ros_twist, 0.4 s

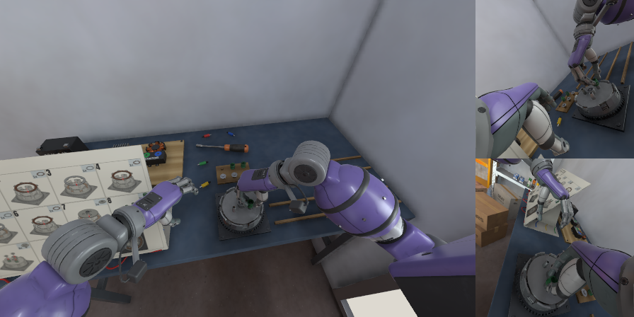R 362 -117 87, 0 0 -100, 57 82 0, 12, tips 15 32 125, 24 58 125, 6 60 125, -10 42 57. L 383 59 113, 28 -26 -92, -67 63 -39, 70, tips 15 -4 125, 21 -89 125, 4 -89 125, -12 -90 122. Base. Camera 132 -20 539, 65 -17 -74, -25 -97 0

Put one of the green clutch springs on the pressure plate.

right_twist: {linear: {x: -0.001, y: 0.000, z: -0.020}, angular: {x: 0.00, y: 0.00, z: 0.00}}
right_gripper: {position: 0.000}
right_thumb: {thumb_x: 0.000, thumb_y: 0.000, thumb_z: 0.000}
right_index: {index_x: 0.000, index_y: 0.000, index_z: 0.000}
right_middle: {middle_x: 0.000, middle_y: 0.000, middle_z: 0.000}
right_ring: {ring_x: 0.000, ring_y: 0.000, ring_z: 0.000}
left_twist: {linear: {x: 0.000, y: 0.000, z: 0.000}, angular: {x: 0.00, y: 0.00, z: 0.00}}
left_gripper: {position: 0.070}
left_thumb: {thumb_x: 0.000, thumb_y: 0.000, thumb_z: 0.000}
left_index: {index_x: 0.000, index_y: 0.000, index_z: 0.000}
left_middle: {middle_x: 0.000, middle_y: 0.000, middle_z: 0.000}
left_ring: {ring_x: 0.000, ring_y: 0.000, ring_z: 0.000}
cmd_vel: {linear: {x: 0.000, y: 0.000}, angular: {z: 0.000}}
